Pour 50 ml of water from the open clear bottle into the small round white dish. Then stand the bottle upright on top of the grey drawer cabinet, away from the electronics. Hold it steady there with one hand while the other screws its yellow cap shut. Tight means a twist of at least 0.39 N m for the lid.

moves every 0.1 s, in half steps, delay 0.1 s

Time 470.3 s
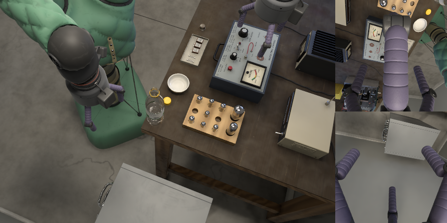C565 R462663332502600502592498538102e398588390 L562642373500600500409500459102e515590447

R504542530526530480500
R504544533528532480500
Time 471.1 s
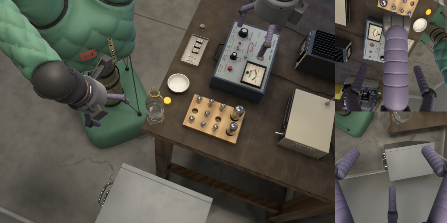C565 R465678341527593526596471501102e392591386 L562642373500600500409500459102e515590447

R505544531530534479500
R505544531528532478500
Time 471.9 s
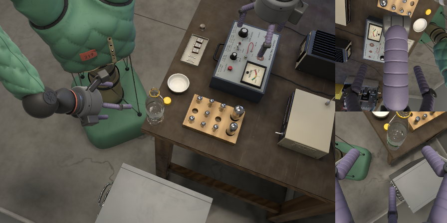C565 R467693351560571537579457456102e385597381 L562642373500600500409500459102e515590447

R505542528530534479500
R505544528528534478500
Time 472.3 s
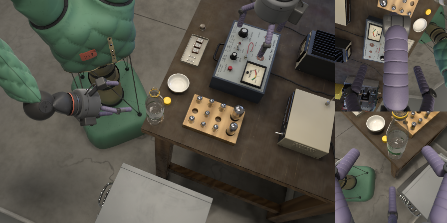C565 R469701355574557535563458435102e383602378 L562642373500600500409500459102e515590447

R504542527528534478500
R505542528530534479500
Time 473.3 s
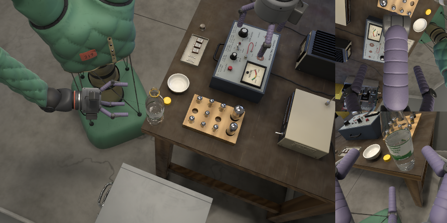C565 R472719365597520510514481403102e381625369 L562642373500600500409500459102e515590447

R528538514526532480500
R537532509521528485500
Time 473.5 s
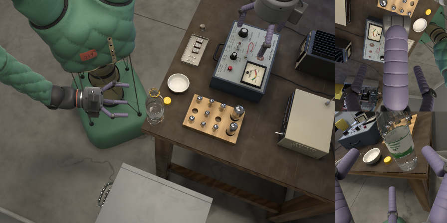C565 R473723367599514502504488401102e383632368 L562642373500600500409500459102e515590447

R540524503516520487500
R531514500510512493500
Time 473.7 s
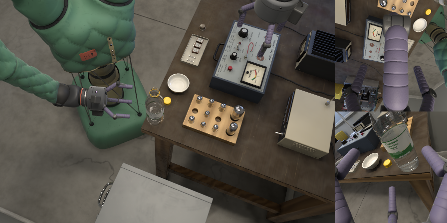C565 R476726368599509495495495400102e386638367 L562642373500600500409500459102e515590447

R517504500504506496500
hold
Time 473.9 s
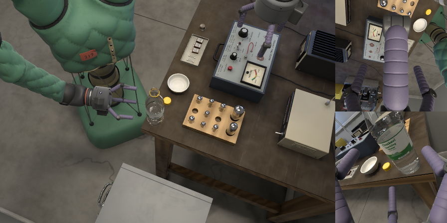C565 R478727368599507491492498400102e390641367 L562642373500600500409500459102e515590447

hold
hold
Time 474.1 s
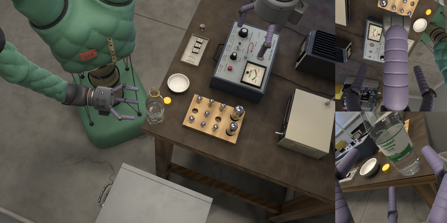C565 R480728368599506490490500401102e391642367 L562642373500600500409500459102e515590447

hold
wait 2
R499496501
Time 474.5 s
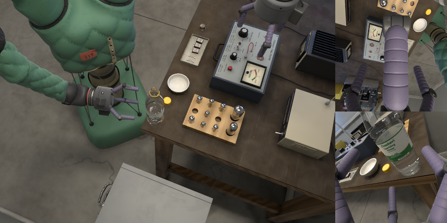C565 R480728368599506490490500401102e391642367 L562642373500600500409500459102e515590447

R497494503
hold
hold
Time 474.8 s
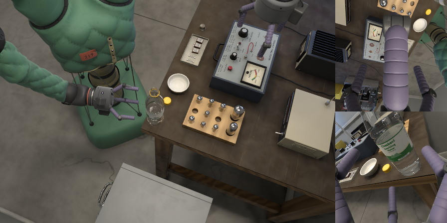C565 R480728368599506490490500401102e391641367 L562642373500600500409500459102e515590447

hold
R500496500
R508496500
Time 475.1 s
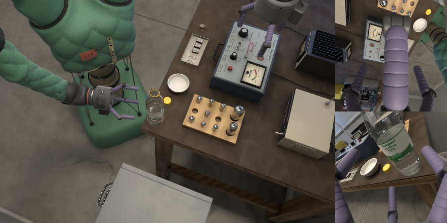C565 R480727368599506490490500401102e391641367 L562642373500600500409500459102e515590447

R520496497
R540496495
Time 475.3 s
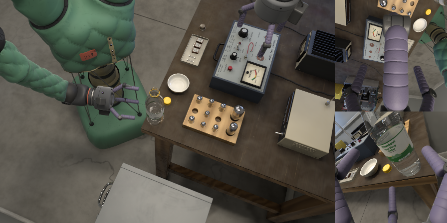C565 R480727368599506490490500401102e391641367 L562642373500600500409500459102e515590447

R557496492
R569498491
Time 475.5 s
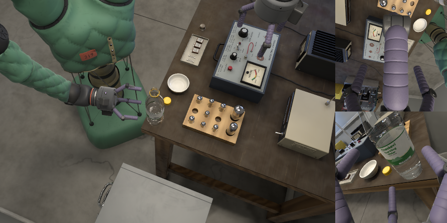C565 R484727367599506490490500401102e393641367 L562642373500600500409500459102e515590447

R575496491
R568496495
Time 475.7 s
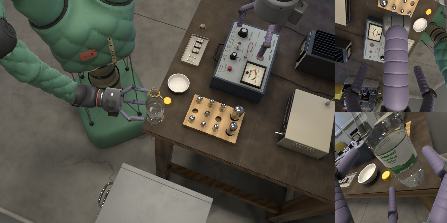C565 R490727366599506490490500400102e398641368 L562642373500600500409500459102e515590447

R557496495
R544496496
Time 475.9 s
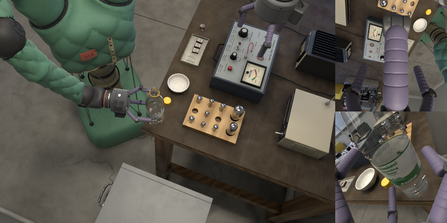C565 R494727366599506490490500400102e403642368 L562642373500600500409500459102e515590447

R534496497
hold
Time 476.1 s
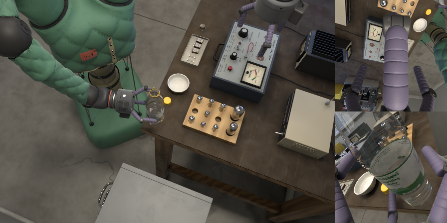C565 R499727365599506490490500401102e406642369 L562642373500600500409500459102e515590447

hold
hold
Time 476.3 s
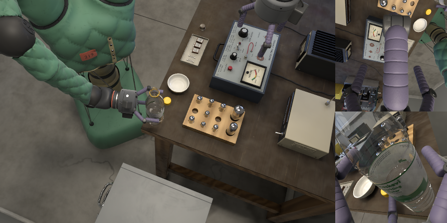C565 R501727365599506490490500401102e408642370 L562642373500600500409500459102e515590447

R497496500500500500460
R499498501501500499460
R499498501501500499460
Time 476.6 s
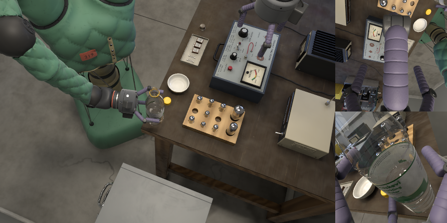C565 R501727365599506490490500401102e409642370 L562642373500600500409500459102e515590447

hold
R497496500
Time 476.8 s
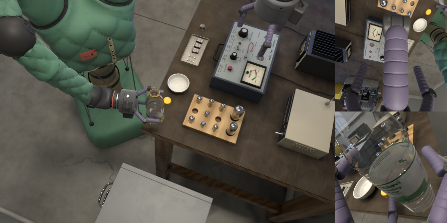C565 R501727365599506490490500401102e409642370 L562642373500600500409500459102e515590447

R497496500500500500460
R497496500500500500490
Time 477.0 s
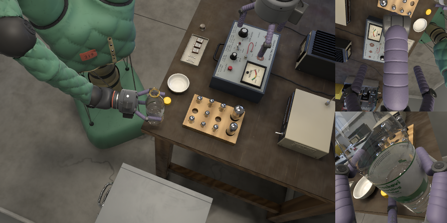C565 R501727365599506490490500401086e409642370 L562642373500600500409500459102e515590447

R499496501500500500490
R499496501500500500490
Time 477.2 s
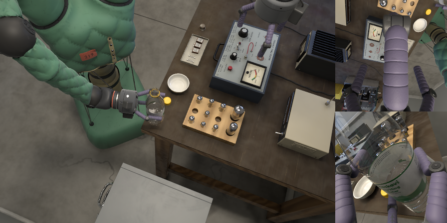C565 R501727365599506490490500401081e409642370 L562642373500600500409500459102e515590447

R499496501500500500490
hold
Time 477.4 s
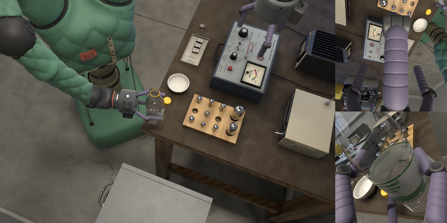C565 R501727365599506490490500401081e409642370 L562642373500600500409500459102e515590447

hold
hold
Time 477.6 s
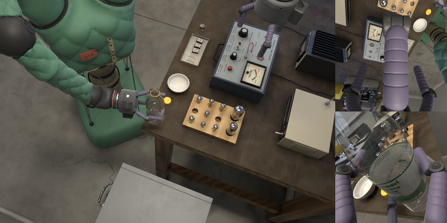C565 R501727365599506490490500401081e409642370 L562642373500600500409500459102e515590447

hold
R497484500496500501500
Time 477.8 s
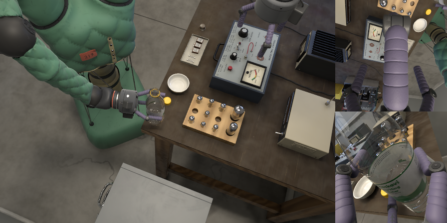C565 R501727365599506490490500401081e409642370 L562642373500600500409500459102e515590447

R497470500490500501500
R500454500480500505500
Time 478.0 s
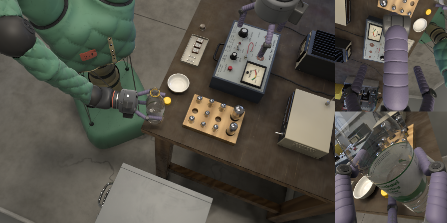C565 R501727365599506490490500401081e409642370 L562642373500600500409500459102e515590447

R503448503470500507500
R507456501463500508500
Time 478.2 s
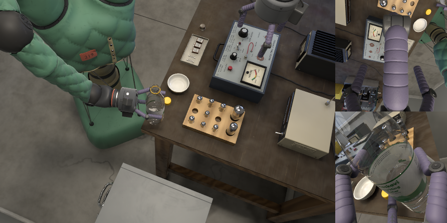C565 R501723365599507489490494401081e408639371 L562642373500600500409500459102e515590447

R510470501457498511500
R513484502455498511500
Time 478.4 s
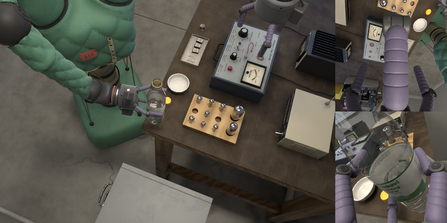C565 R502720365599508489490486401081e408634372 L562642373500600500409500459102e515590447

R514490500453498512500
R516494502453498512500
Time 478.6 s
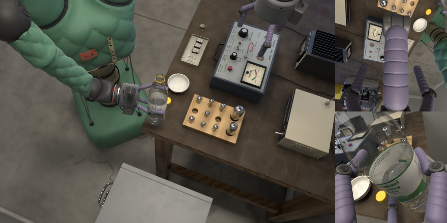C565 R503719365599510488492471405081e408632374 L562642373500600500409500459102e515590447

R516494502453500512500
R516498502453500512500
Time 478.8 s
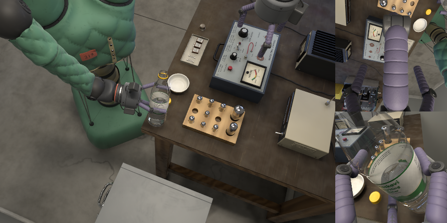C565 R505719365598512487493458409081e409631375 L562642373500600500409500459102e515590447

R514500500453500512500
R514504500453498512500
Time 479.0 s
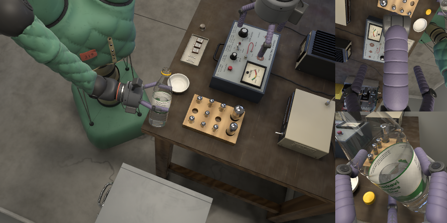C565 R506719365598514485495447416081e411631376 L562642373500600500409500459102e515590447

R513510502453498512500
R513514502453498512500
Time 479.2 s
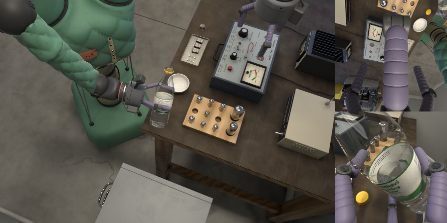C565 R508720365598515484497436423081e412631378 L562642373500600500409500459102e515590447

R513518502453498512500
R513522502453500512500
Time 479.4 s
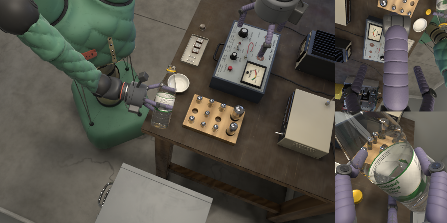C565 R509721365597516482500426432081e413631378 L562642373500600500409500459102e515590447

R513526502453500512500
R514530500453500512500
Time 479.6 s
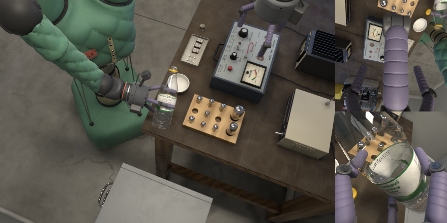C565 R510723365597517480503418443081e414633379 L562642373500600500409500459102e515590447

R513532502455500514500
R511530500456498512500
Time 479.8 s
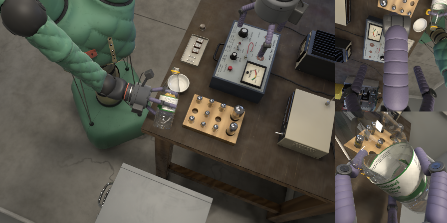C565 R512726365596518478506412454081e416635380 L562642373500600500409500459102e515590447

R510526501460498511500
R507520501469500508500
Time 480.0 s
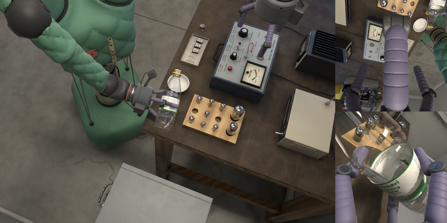C565 R513729365595518477509407465081e418637381 L562642373500600500409500459102e515590447

R504514501477500505500
hold
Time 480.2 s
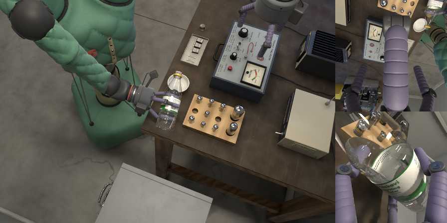C565 R514731365595518475512404473081e419639381 L562642373500600500409500459102e515590447

hold
hold
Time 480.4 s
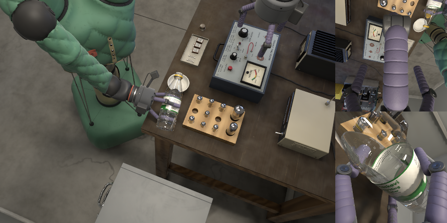C565 R514732365595518474512404477081e420640381 L562642373500600500409500459102e515590447

hold
R499500501497500500500e506506494
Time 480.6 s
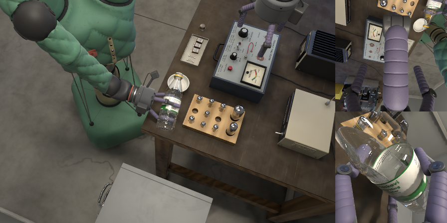C565 R514732365595518474512404477081e420641381 L562642373500600500409500459102e515590447

R499504501e509512492
R497508500494500500500
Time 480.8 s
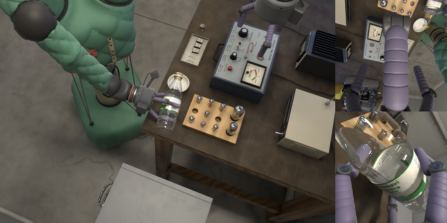C565 R514732365595518474512403477081e420641381 L562642373500600500409500459102e515590447

R496510499493500501500
R496512499489500503500
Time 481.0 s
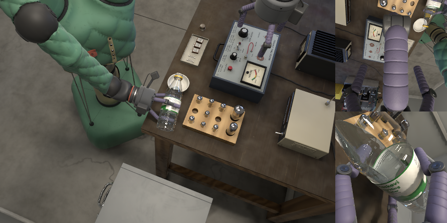C565 R514733365595518474513403479081e421642381 L562642373500600500409500459102e515590447

R497510500487500504500
R499508499486500503500
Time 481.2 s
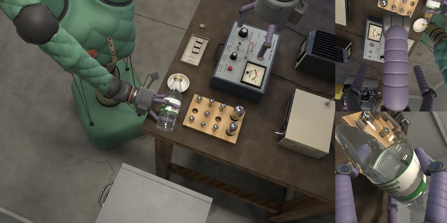C565 R514734365595518474513403481081e421643380 L562642373500600500409500459102e515590447

R499504499486500503500
R497500497489500503500
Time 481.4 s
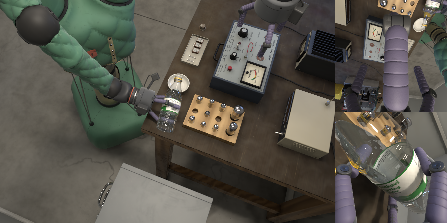C565 R514735365595518473514402485081e421644380 L562642373500600500409500459102e515590447

R496496499490500501500
R496494499493500501500
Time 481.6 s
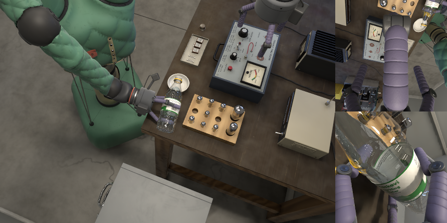C565 R514736364595518473515402488081e421645380 L562642373500600500409500459102e515590447

R497492500493500501500
hold
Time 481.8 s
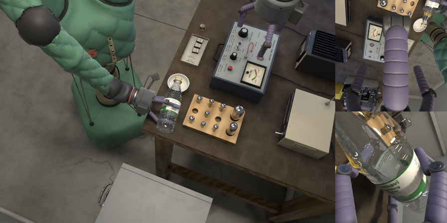C565 R514736364594517472515402490081e421645381 L562642373500600500409500459102e515590447

hold
R497494503
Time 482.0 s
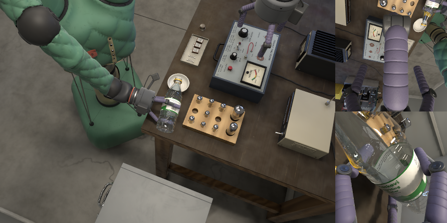C565 R514735364594518472516402492081e421644381 L562642373500600500409500459102e515590447

R499492501497500500500
hold
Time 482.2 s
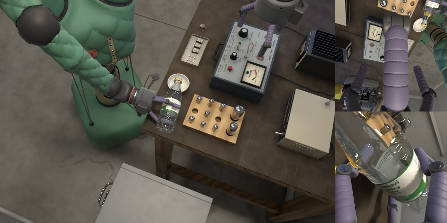C565 R514735364594518472516402492081e421644381 L562642373500600500409500459102e515590447

hold
hold
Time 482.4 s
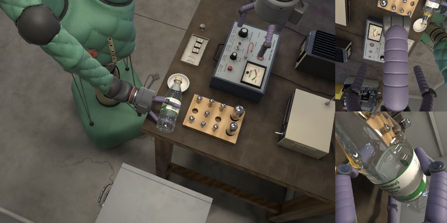C565 R514735364594517472516402493081e421644381 L562642373500600500409500459102e515590447

hold
R496494501
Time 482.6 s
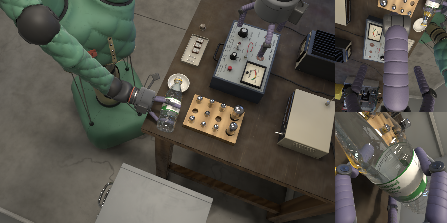C565 R514735364594517472516402493081e421644381 L562642373500600500409500459102e515590447

hold
hold
